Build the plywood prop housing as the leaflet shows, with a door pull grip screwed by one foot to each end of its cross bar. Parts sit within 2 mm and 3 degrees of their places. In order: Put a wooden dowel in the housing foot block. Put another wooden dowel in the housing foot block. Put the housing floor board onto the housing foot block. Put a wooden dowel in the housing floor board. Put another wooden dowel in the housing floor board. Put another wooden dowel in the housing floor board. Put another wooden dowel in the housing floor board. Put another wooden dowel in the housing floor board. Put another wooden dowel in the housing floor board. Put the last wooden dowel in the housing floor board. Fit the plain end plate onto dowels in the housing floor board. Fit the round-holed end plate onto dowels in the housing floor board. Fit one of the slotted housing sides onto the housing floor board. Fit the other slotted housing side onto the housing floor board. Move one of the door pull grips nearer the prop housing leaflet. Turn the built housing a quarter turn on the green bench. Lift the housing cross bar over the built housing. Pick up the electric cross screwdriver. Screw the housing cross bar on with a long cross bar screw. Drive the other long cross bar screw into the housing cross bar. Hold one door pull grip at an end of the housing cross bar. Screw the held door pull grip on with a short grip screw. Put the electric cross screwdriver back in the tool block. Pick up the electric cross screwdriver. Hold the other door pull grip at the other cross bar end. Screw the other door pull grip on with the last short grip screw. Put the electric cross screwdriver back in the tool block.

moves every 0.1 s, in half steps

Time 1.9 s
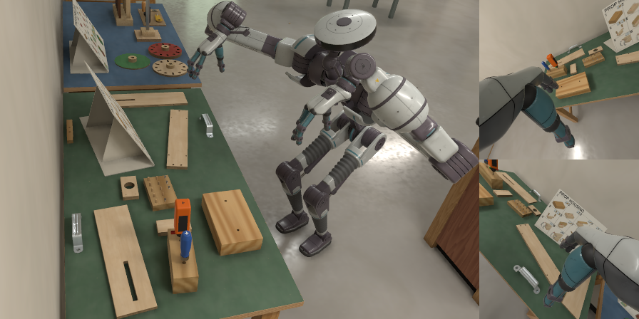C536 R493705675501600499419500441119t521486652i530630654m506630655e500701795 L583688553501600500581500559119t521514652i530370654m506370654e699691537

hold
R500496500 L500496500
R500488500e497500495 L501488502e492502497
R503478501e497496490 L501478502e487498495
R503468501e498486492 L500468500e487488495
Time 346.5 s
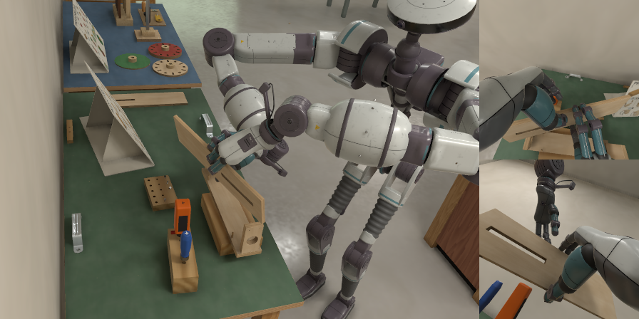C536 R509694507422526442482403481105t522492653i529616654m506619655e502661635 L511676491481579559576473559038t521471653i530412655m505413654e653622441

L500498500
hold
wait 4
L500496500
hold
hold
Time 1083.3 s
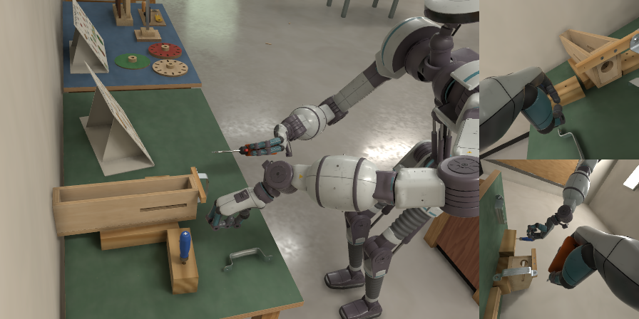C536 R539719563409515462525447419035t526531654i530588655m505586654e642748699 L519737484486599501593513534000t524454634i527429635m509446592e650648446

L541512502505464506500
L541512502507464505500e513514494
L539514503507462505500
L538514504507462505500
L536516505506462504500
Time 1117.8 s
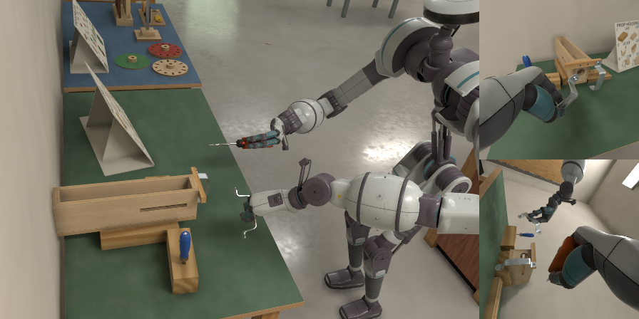C536 R536719573409515462525447419035t526530654i530587655m505585654e642744708 L539732499482586548595502533001t522453653i529431655m505431654e676657436

L478486515537502513500
L480496514536502511500
L482500513535502512500
L486506511532500511500e500536504
L488512512527500509500e505558506
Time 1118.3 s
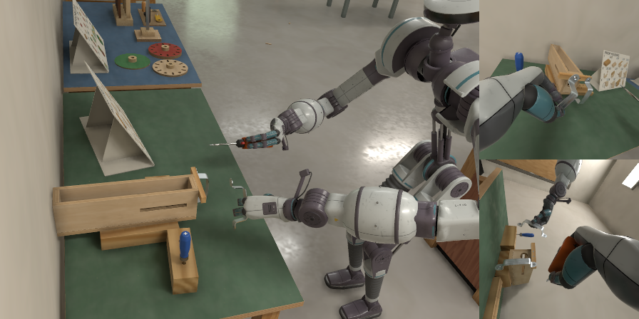C536 R536719573409515462525447419035t526530654i530587655m505585654e642744708 L534729504475565572595502531001t522453653i529431655m505431654e676661437

L492518511524500508500e511574510
L493518508521502507500e513578514
L495520507521502507500
L495526509520502506500
L496534506523500507500
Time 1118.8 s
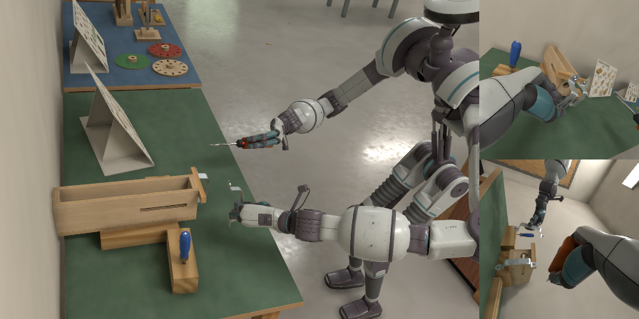C536 R536719573409515462525447419035t526530654i530587655m505585654e642744708 L532734507473549583595501530001t522453653i529431655m505431654e678681441

L494534505523500507500
L494542505525502506500
L484542503528502507500
L478548500528502507500
L465534497518500505500e475582559
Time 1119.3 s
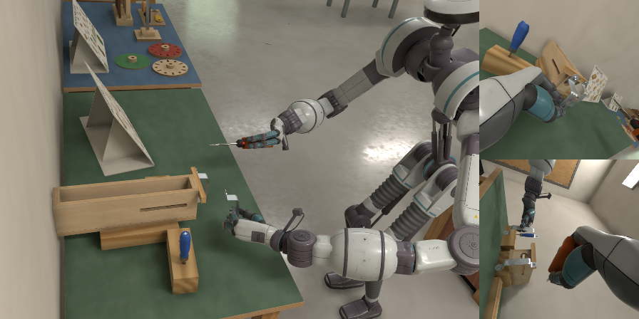C536 R536719573409515462525447419035t526530654i530587655m505585654e642744708 L529743508472528592596500529001t522453653i529431655m505431654e679708453

L458516496
L463504498
L478504500
L487502500
hold
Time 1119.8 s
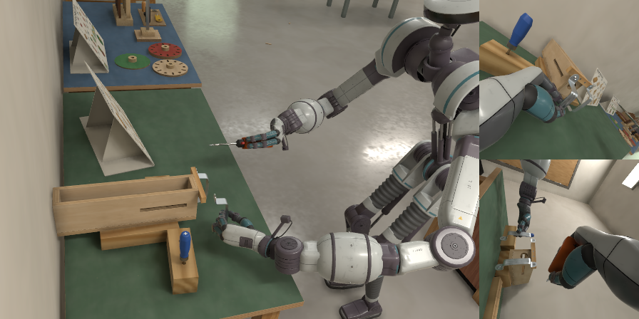C536 R536719573409515462525447419035t526530654i530587655m505585654e642744708 L521745507472525593596500529001t522453653i529431655m505431654e673714459

hold
L500500500
hold
hold
R507500479
R516502455
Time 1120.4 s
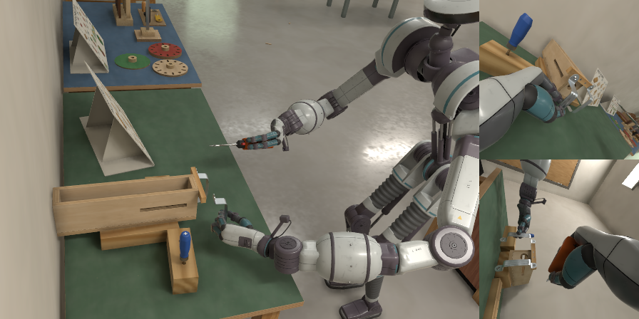C536 R537719572409515462525447419035t526530654i530587655m505585654e642744707 L520745507472525593596500529001t522453653i529431655m505431654e672713459

R527506427501502497500
R533508411
R537508402
R538508400501500497500
R538508400503500496500
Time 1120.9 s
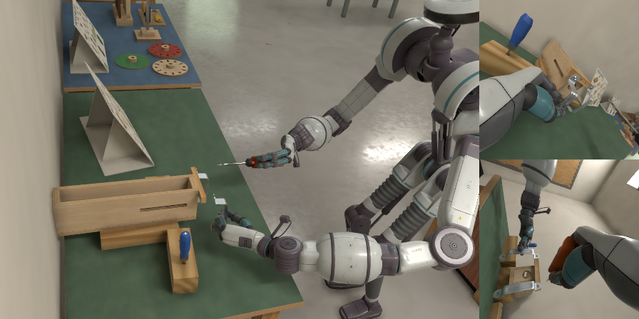C536 R546722547409516463524447418035t526530654i530587655m505585654e645754686 L520745507472525593596500529001t522453653i529431655m505431654e672713459

R536506400
R535508401501500497500
R532510405501500497500e528522400
R519510420e520514417
R506510439
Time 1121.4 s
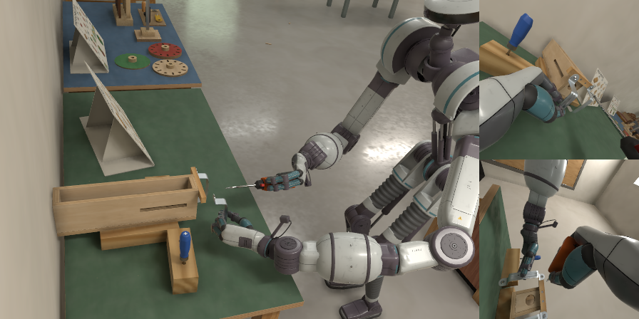C536 R552724524408518464523448417035t527530654i530587655m505585654e651760661 L520745506472525593596500529001t522453653i529431655m505431654e672713459

R498506463
R497504479
R497502490
R499500494
hold
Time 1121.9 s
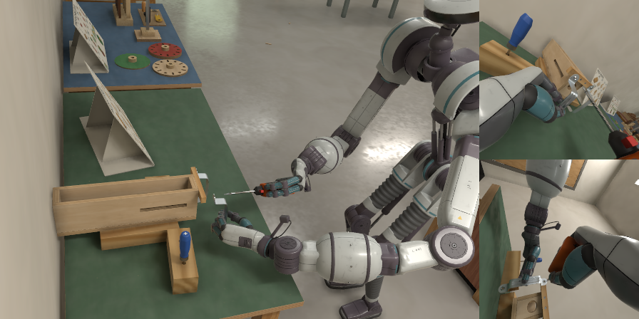C536 R552725519409518464523448418035t527530654i530587655m505585654e650760655 L520745507472525593596500529001t522453653i529431655m505431654e672713459

hold
hold
hold
R495500498 L491498504501498502500t501478492i500516494m501508496
R487500495 L481498507500496504500
R481500493 L477500507
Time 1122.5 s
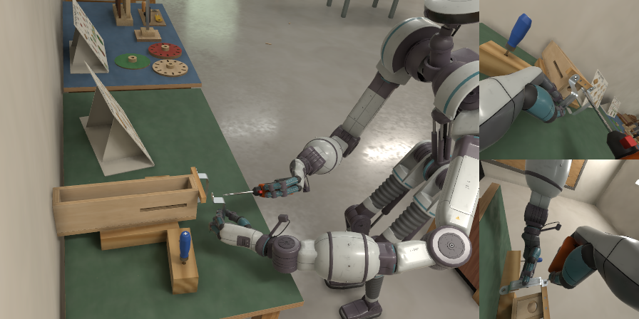C536 R551725519409518463523448418035t527530654i530587655m505585654e649760654 L519745507470525592595501530002t522453653i530431655m506431654e671715461

R480500494 L479500503499498503500
R482498495 L484500499
R483498497 L488498497
R488500497 L493498499500498500500
R489500496 L496498500
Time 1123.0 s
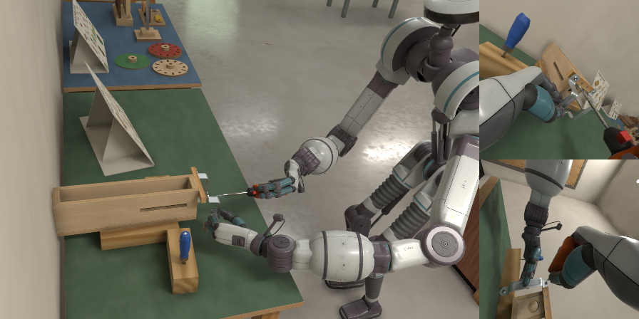C536 R546726517409518464523448418035t527530654i530587655m505585654e645759653 L514745507469525592595502531002t521453653i530431655m506431654e668716463

R492500497
hold
hold
R500498500
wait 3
R494498501 L500500500
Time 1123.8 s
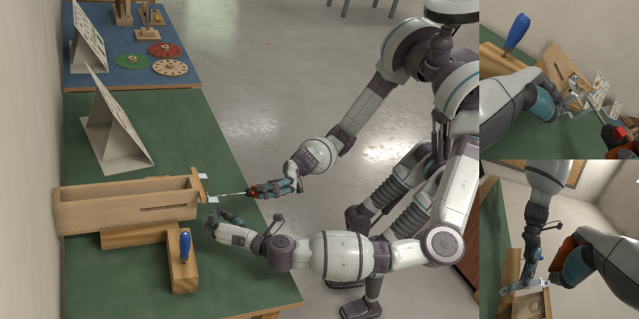C536 R544726517409518463523448418035t527530654i530587655m505585654e644758653 L514745507469525592595502532002t521453653i530431655m506431654e668715463

R488498499 L497502499
R484498499
R484500499
R485498501
R487498500
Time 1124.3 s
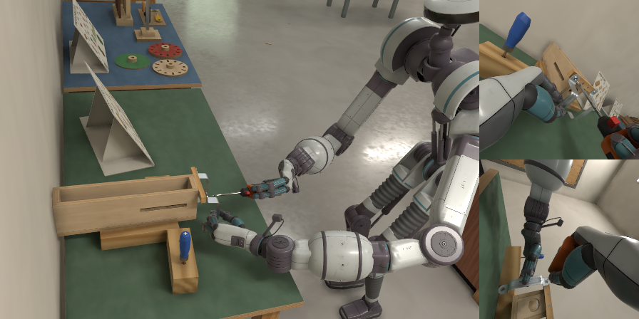C536 R540726517409518463523448418035t527530654i530587655m505585654e641757652 L514746507469525592595502532002t521453653i530431655m506431654e667716463

hold
hold
hold
hold
R496498500
R492498497 L498500501
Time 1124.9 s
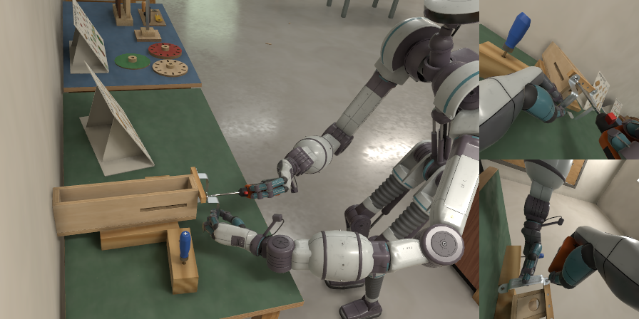C536 R539726516409518463523448418035t527530654i530587655m505585654e640757652 L514746507469525592595502532002t521453653i530431655m506431654e667716463

hold
R497498499
hold
hold
R503498501
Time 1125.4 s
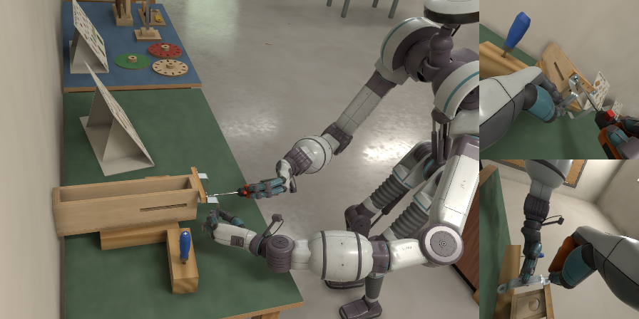C536 R538726516409518463523448418035t527530654i530587655m505585654e639756652 L513746507469525592595502532002t521453653i530431655m506431654e667716463

hold
hold
R499498498
R497498499
R497498499
R496500500
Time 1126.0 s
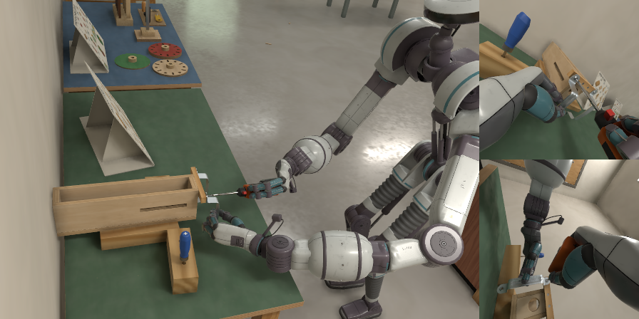C536 R538726516409518463523448418035t527530654i530587655m505585654e639756652 L513746507469525592595502532002t522453653i530431655m506431654e667716463

Lt502477491
R497498499
R497498499
R496498500
R496498500
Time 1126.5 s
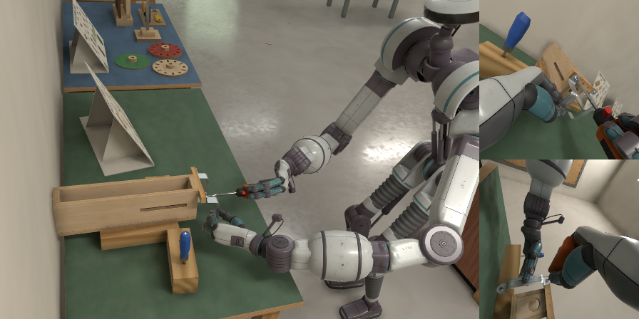C536 R537726516409518463523448418035t527530654i530587655m505585654e638756652 L513746507469525592595502532001t522453653i530431655m506431654e667716463

hold
R497498499
R496500497
R495500498
R501498502
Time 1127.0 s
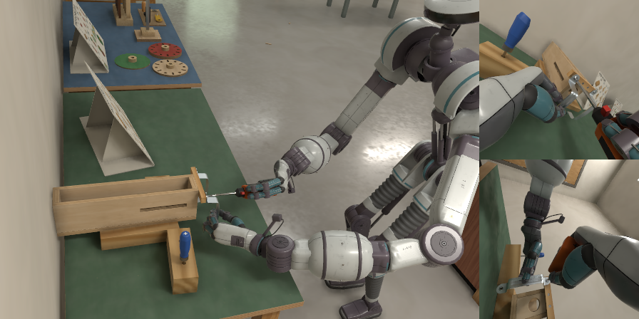C536 R537726515409518463523448418035t527530654i530587655m505585654e638756651 L514746507469525592595502532001t522453653i530431655m506431654e667716463

R501498502
hold
hold
hold
hold
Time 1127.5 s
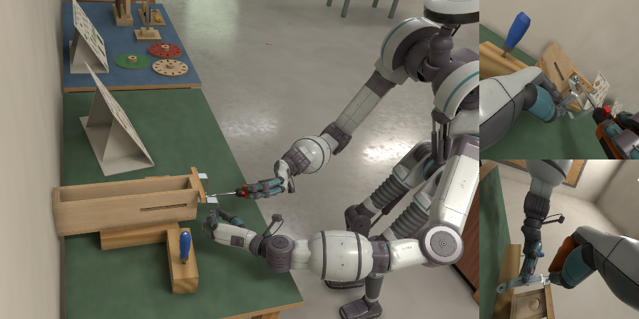C536 R537726516409518463523448418035t527530654i530587655m505585654e638756651 L513746507469525592595502532001t522453653i530431655m506431654e667716463

hold
hold
hold
R502498499 L502498499
hold
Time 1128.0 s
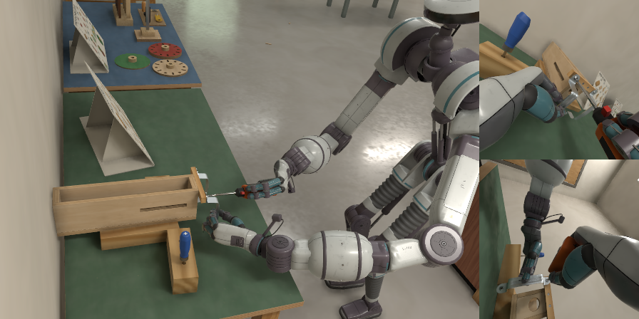C536 R537726516409518463523448418035t527530654i530587655m505585654e638756651 L514746507469525592595502532001t522453653i530431655m506431654e667716463

hold
hold
R500498500
hold
R498498501
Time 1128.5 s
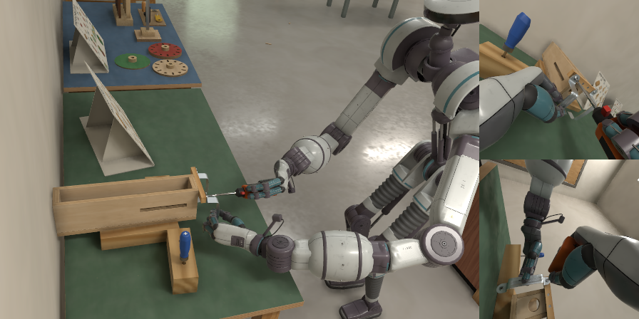C536 R537726515409518463523448418035t527530654i530587655m505585654e638756651 L514746507469525592595502532001t522453653i530431655m506431654e667716463

R497498499
hold
hold
R498498501
hold
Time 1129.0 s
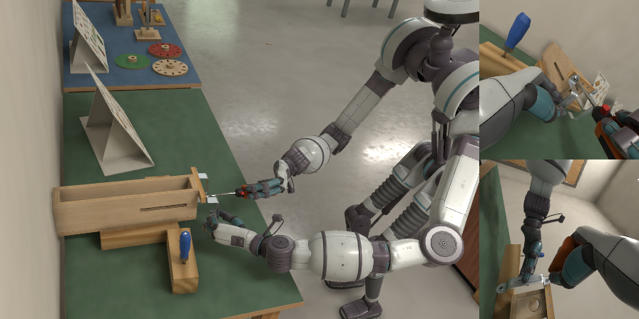C536 R536726515409518463523448418035t527530654i530587655m505585654e637755651 L514746507469525592595502532001t522453653i530431655m506431654e667716463

R497498499
R497500499t499527492
R500498500
hold
hold
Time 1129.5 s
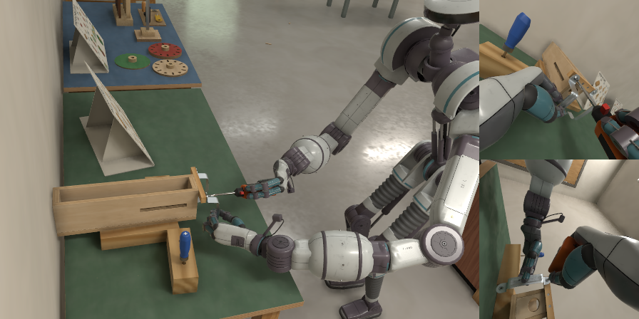C536 R536725515409518463523448418035t526530654i530587655m505585654e637755651 L514746507469525592595502532001t522453653i530431655m506431654e667716463

hold
hold
hold
R500500500
hold
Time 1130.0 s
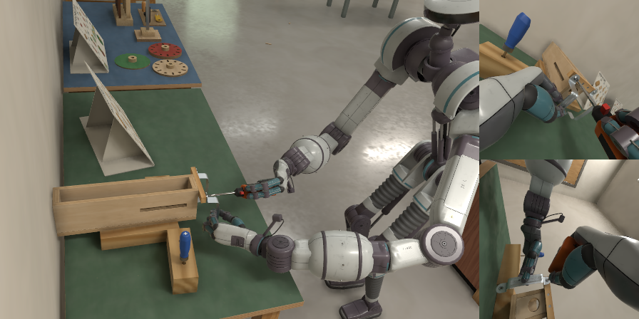C536 R536725515409518463523448418035t526530654i530587655m505585654e637755651 L514746507469525592595502532001t522453653i530431655m506431654e667716463

R496500500
R494500501
R491500500
R488502499 L500502500
L500502500
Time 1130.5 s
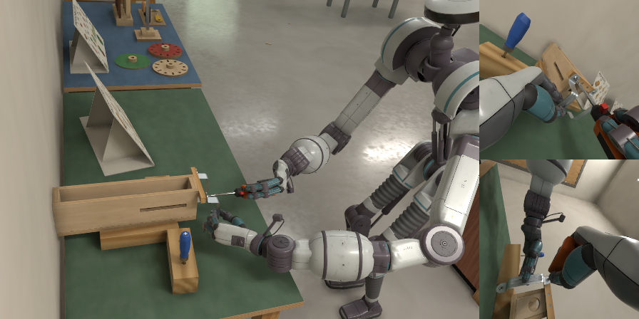C536 R536726515409518463523448418035t526530654i530587655m505585654e636755651 L514746507469525592595502532001t522453653i530431655m506431654e667716463

hold
R492502502501502497500
R491500500
hold
Lt503478491i499516493
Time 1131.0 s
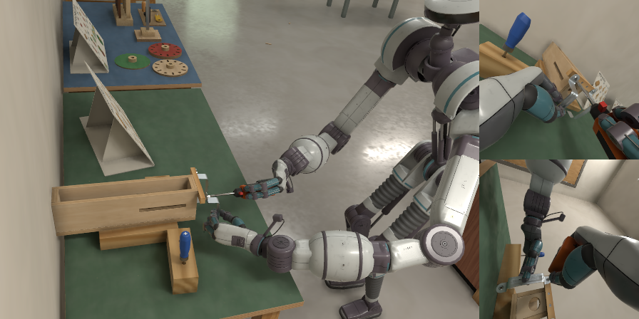C536 R535726515409518463523448418035t526530654i530587655m505586654e636755651 L514746507469525592595502532001t522453653i530431655m506431654e667716463

hold
hold
hold
hold
hold
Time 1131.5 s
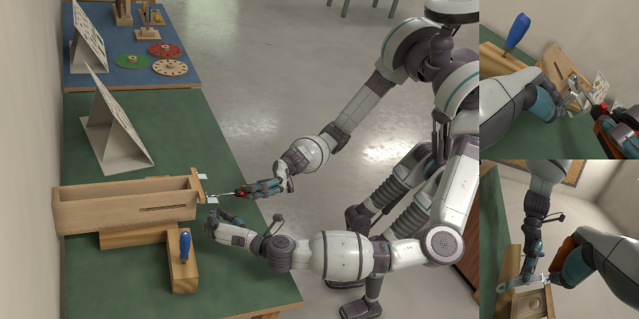C536 R536726515409519463523448418035t526530654i530587655m505585654e636755651 L514746507469525592595502532001t522453653i529431655m506431654e667716463

hold
L497502499
hold
hold
L498502501
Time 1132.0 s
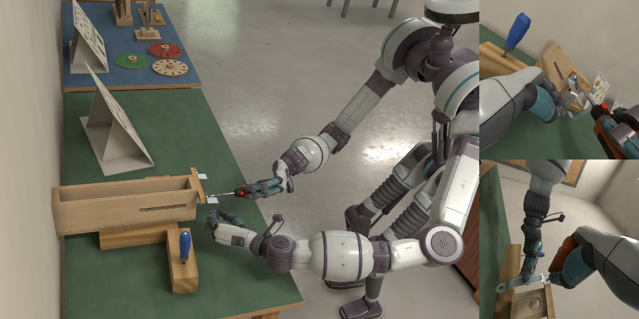C536 R536726515409519463523448418035t526530654i530587655m505585654e636755651 L514746507469525592595502532001t522453653i529431655m506431654e667716463

Rt501527492
hold
hold
hold
hold
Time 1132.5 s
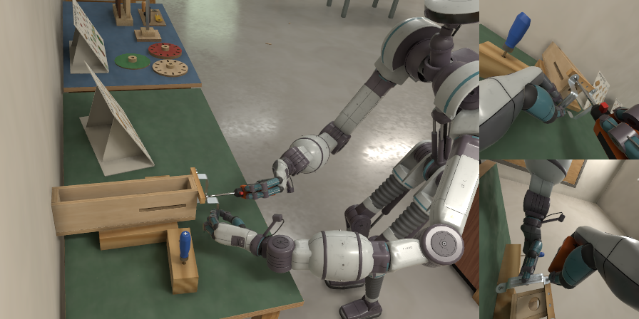C536 R536726515409518463523448418035t527530654i530587655m505585654e636755651 L514746507469525592595502532001t522453653i529431655m506431654e667716463

hold
hold
hold
hold
hold
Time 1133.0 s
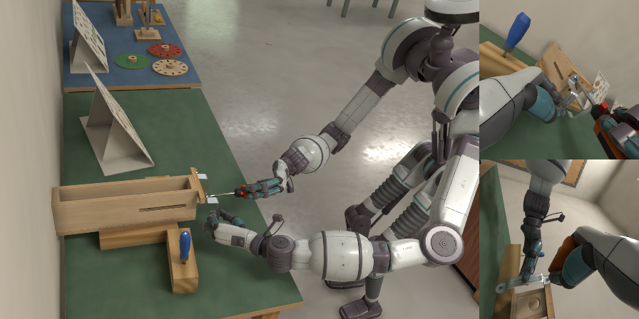C536 R536726515409518463523448418035t527530654i530587655m505585654e636755651 L514746507469525592595502532001t522453653i529431655m506431654e667716463

hold
hold
hold
R496500500
R500500500
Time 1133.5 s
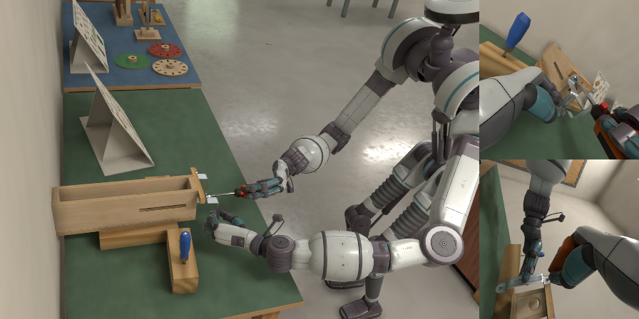C536 R536726515409518463523448418035t527530654i530587655m505585654e636755651 L514746507469525592595502532001t522453653i529431655m506431654e667716463

R502500499
R500500500
hold
hold
hold
